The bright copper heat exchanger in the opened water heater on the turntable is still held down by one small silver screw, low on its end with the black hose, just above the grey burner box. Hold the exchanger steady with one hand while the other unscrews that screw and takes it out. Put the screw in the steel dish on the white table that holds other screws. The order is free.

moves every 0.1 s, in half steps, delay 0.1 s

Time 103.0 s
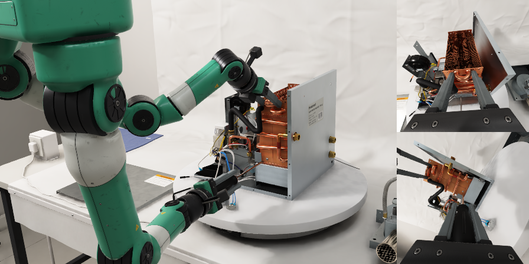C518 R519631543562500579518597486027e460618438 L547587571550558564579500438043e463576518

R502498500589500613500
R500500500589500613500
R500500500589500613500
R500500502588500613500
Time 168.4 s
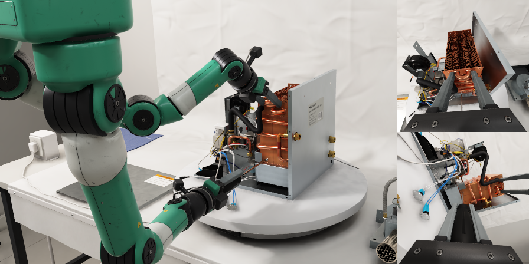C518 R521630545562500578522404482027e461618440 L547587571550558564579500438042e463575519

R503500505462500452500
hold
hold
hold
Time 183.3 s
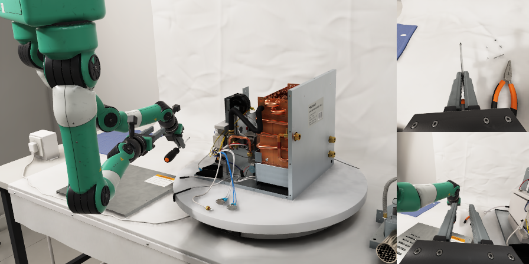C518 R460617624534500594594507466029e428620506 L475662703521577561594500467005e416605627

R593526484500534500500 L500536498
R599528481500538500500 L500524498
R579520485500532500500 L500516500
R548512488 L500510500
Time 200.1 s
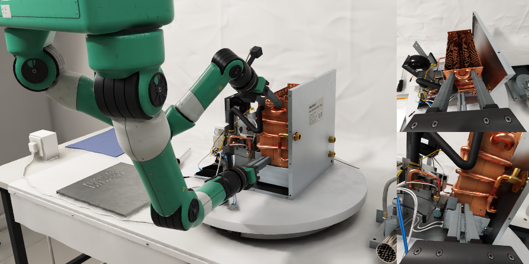C518 R544630574562500579577482439006e481614471 L547587571550558564579500438042e469587526

R486498484507500507500
R481498477512500514500
R474496468515500520500
R464490455517500521500
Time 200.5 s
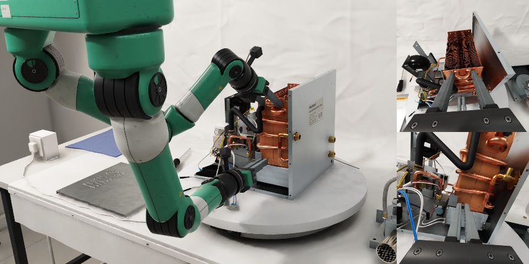C518 R541630570562500579578485439006e479616467 L547587571550558564579500438042e469587526

R459484448514500518500
R455478443511500512500
R459474446
R468476457
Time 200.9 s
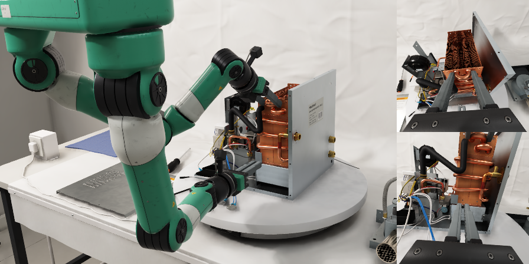C518 R535629563562500579579498438006e474618457 L547587571550558564579500438042e469587526

R476482470
R488488484
hold
hold
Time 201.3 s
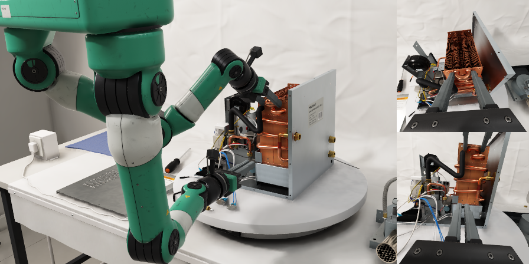C518 R530626556562500579579500438006e472619450 L547587571550558564579500438042e469587526

hold
R505502497 L502500502500500500522
R509502491500502500500
R521506481500504500500
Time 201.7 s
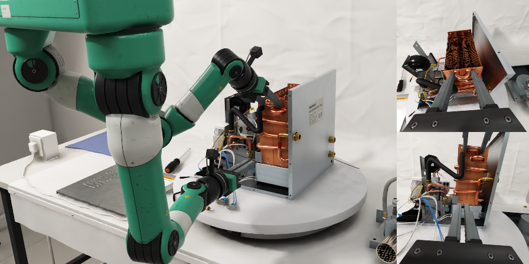C518 R530625555562500579579500438006e471619449 L547587571550558564579500439045e469587526

R530506470500506500500 L500498500
R542508459500508500500 L495492493
R547510450500508500500 L486482482
R552512445500510500500 L473468464
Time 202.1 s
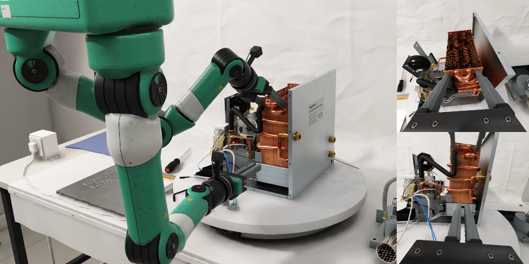C518 R535626551564500577577500436006e471620448 L547587571550558564579500439064e469587526

R555514441500510500500 L461454446
R556512443500512500500 L451448433
R554512443500512500500 L443448428
R549512448500510500500 L440462423
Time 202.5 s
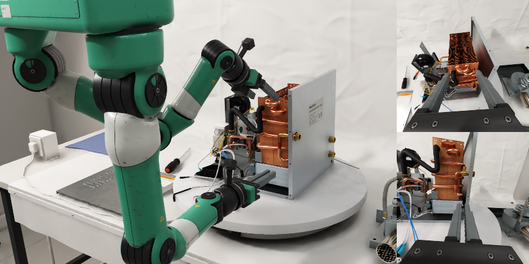C518 R543628541568500573573500432006e470620445 L541580562551557564579500438064e469587522

R543510453500508500500 L440478423
R533508466500506500500 L448492434
R521506477500506500500 L460498450
R512504487 L477500473
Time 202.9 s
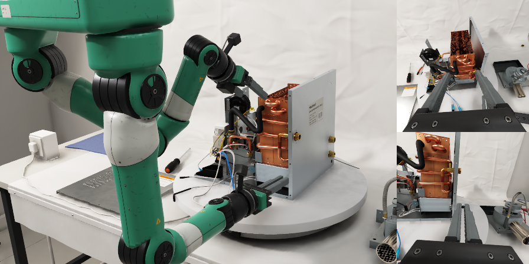C518 R550630534571500570570500429006e469620443 L532576550551557564579499438064e467589514

L490500486
hold
hold
hold
hold
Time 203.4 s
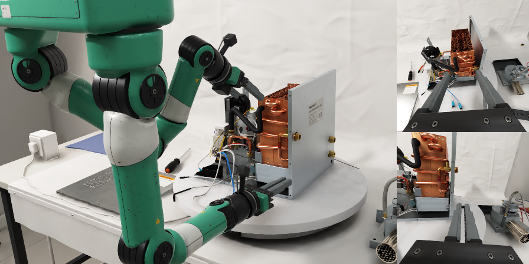C518 R551630533572500569569500428006e469620443 L530576548550558564579500438064e466589512

hold
hold
R500500498 L500500502
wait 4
R498500502
R496500501 B501499500
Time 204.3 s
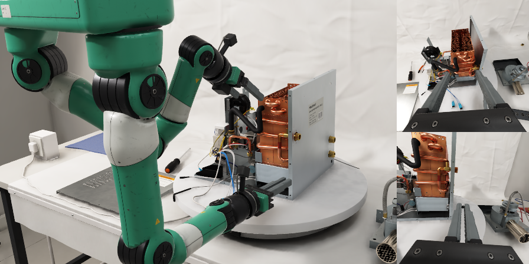C518 R551630533572500569569500428006e469620443 L530576548550558564579500438064e466589512

R491500505 B501497500
R489500507 B502495500
R487500508 B502493500
R485500510 B503492500
